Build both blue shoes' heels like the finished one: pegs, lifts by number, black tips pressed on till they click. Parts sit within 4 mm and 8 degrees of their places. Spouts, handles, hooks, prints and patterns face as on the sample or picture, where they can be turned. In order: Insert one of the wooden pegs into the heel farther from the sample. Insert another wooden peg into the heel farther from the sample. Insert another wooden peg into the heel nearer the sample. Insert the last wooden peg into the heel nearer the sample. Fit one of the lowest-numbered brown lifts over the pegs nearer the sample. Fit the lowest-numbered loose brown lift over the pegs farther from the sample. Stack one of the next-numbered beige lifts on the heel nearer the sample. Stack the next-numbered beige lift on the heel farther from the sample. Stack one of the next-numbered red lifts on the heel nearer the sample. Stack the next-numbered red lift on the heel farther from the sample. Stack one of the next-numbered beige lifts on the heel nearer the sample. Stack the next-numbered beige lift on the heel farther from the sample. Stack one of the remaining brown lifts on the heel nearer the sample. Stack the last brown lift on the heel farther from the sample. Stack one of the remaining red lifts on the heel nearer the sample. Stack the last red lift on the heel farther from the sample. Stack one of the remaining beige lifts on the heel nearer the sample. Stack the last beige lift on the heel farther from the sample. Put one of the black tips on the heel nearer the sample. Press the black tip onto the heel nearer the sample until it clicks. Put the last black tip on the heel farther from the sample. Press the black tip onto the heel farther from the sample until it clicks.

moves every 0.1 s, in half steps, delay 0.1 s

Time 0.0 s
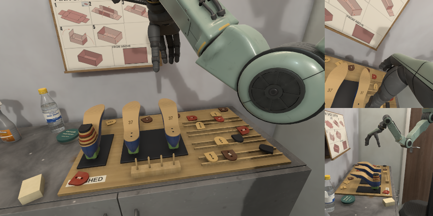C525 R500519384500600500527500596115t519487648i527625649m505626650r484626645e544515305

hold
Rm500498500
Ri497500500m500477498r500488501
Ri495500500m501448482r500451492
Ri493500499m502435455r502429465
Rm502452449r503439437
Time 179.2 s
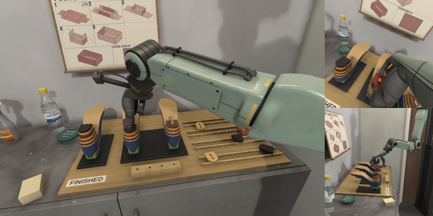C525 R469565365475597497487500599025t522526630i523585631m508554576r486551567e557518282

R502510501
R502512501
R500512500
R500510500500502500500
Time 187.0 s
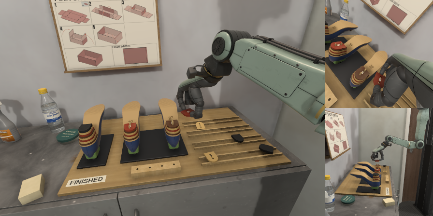C525 R520563374493600497464500593024t522526629i522586631m508554576r486551568e571520271

R440492481498538508500
R446504484501532507500
R466516489499520506500
R485520495
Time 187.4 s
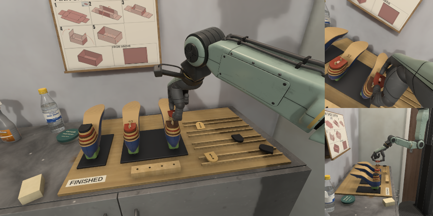C525 R507562370487599500489499599024t522526629i522586631m508554576r486551568e571520271

R496514498t500508498i502491497m500500499r500501499
R500504500t500506499i501494498
Rt500505498i501495498
Rr500500501
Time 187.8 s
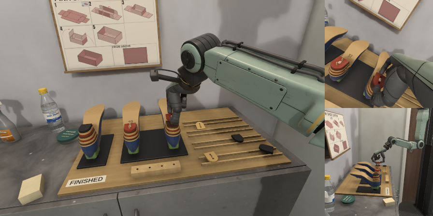C525 R506565370486599499491499600024t522526629i523586631m508554576r486552567e571520271

Rt500505498m500500501
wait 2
R500502500502500501500
R501504498502502505500
R503506499501502507500
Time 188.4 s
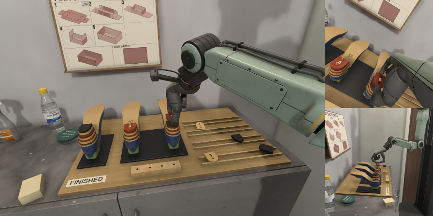C525 R506565370486599499491499600024t522526629i523586631m508554576r486552568e571520271

R503508499
R500512500
R499512502502500501500
R500510500502498501500
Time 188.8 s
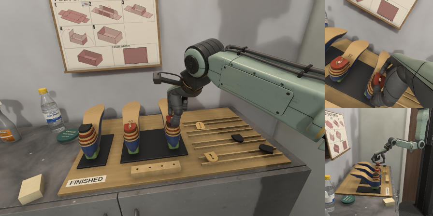C525 R506567370482598500492498600024t522526629i523586631m508554577r486552568e572520269

R501510498
R500510500500498500500
R500512500500496500500
R500510500
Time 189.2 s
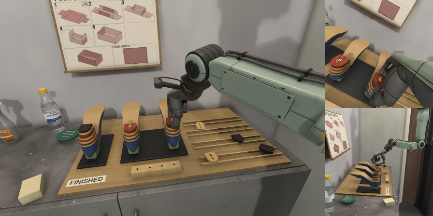C525 R506569370482598501490498600024t522526629i523586631m508554577r486552568e572520269

hold
hold
Rt500504499i501495499
R500496500t500502500i500498500
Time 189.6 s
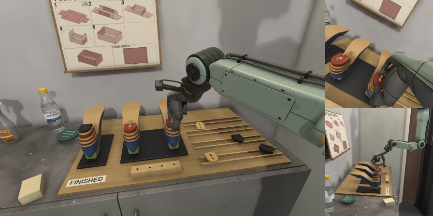C525 R506570370482598501489497599024t522526629i523586631m508554577r486552568e572520269

R500488500t500499500i500501500
R502478501
R506468505499504502500t500498500
R514464513499512502500t500497500i500503500m500499504r500499503
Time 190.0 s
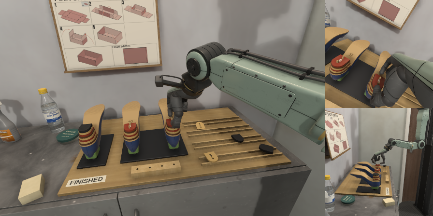C525 R506567370482598501490497599025t522526629i523587631m508554577r486552568e572520269

R526474530499528506500t499495503i498506503m500499508r500499506
R540492543499546511500m500498509r500499506
R551512552500558513500t499497503i499503503m500500507r500499506
R557524559504564515500m500500505r500498505
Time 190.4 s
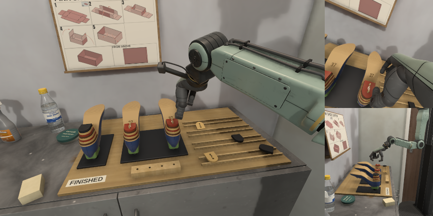C525 R512562376477597504510498599031t521522631i521592633m508552584r486551573e571520270

R558532560507568514500r500498505
R557534557508568512500m500500502
R554534556510568511500
R552534555511568509500
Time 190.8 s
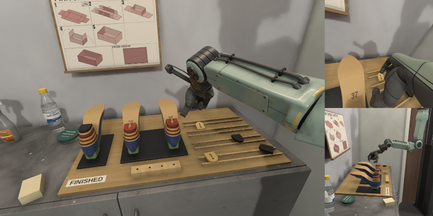C525 R524569389472594520557499582033t521520632i521592634m508552589r486548579e568520275

R548538553511566509500
R545542550512564508500
R538548542513560506500
R529550533512554503500
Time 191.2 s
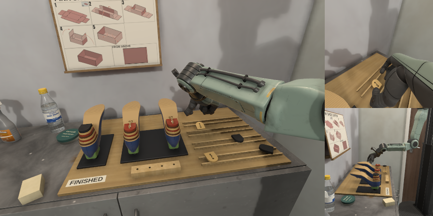C525 R536578403482589543592500539033t521520632i521592634m508552589r486548580e562518287

R519550522509540500500
R509546513506526501500
R506538505504514502500
R504526502500506500500
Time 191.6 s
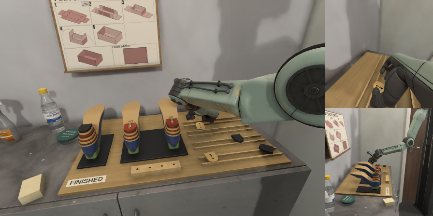C525 R541588408493585552599500513033t521520632i521592634m508552589r486548580e555514299

R503514499
R500506500
hold
hold
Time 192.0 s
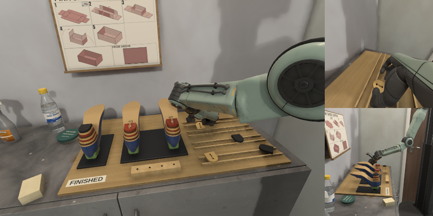C525 R541591408494585552599500512033t521520632i521592634m508552589r486548580e553513302

hold
R499522497t501503496i501498496
R499544497500498500500t501505496i501495496
R498536499
R499518502t500503499i500496499
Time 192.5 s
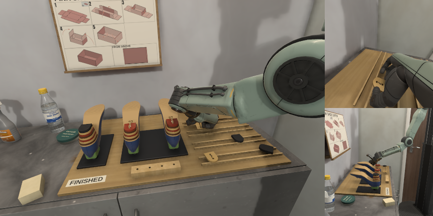C525 R541596408494585552599500512029t522523630i522590631m508552589r486548580e552512304

R499506502i500495500
Ri501495500
Rt501503500i501495500
Rt501505500i501495500
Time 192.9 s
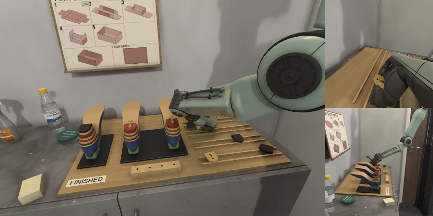C525 R541599408493585552599500512023t522526629i522584630m508552589r486548580e551512305

Ri500495500
Rt500504500i500495500
R500498500500498500500t500500499i500498499
R500482500500486500500t500504498i501495497m500500498r500500497
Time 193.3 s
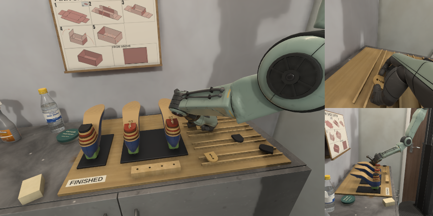C525 R541598408494585552599500512019t522529629i523580631m508552589r486548580e552512305

R500464500498474499500t501508497i502492496m500500496r500500496
R502454496496466500500
R497448497496458498500t500509497i501490497m500500496r500500497
R495448496498454499500i501490496m500500496r500500497
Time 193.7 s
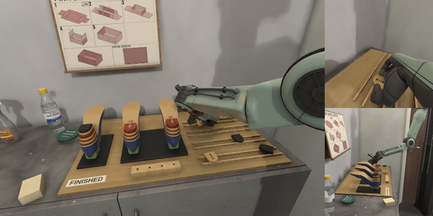C525 R540592408485587548596500530018t523529629i524580631m508553586r486548576e558516296

R492450494498454499500m500500496r500500497
R486450491499454497500m500500496r500501497
R480452491497452497500m500500496r500501497
R479454488497452497500
